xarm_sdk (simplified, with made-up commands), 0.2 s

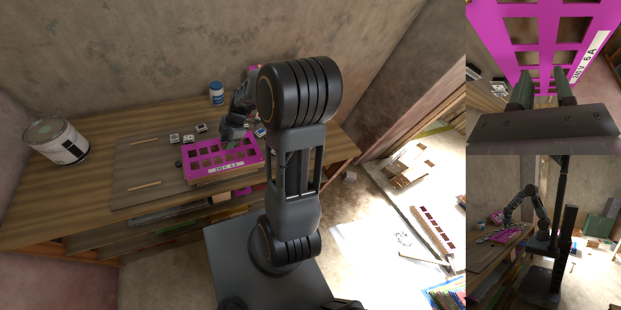R 452 32 112, -5 30 -95, -98 -18 0, 33. Base. Camera 9 145 677, 55 -17 -82, -30 -96 0
arm.set_servo_cartesian([451.7, 31.8, 112.2, -179.8, 17.7, -79.6])
arm.set_gripper_position(298)
base.move(0.0, 0.0, 0.0)

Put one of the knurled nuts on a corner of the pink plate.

arm.set_servo_cartesian([461.0, -31.0, 113.8, -180.0, 14.2, -66.5])
arm.set_gripper_position(271)
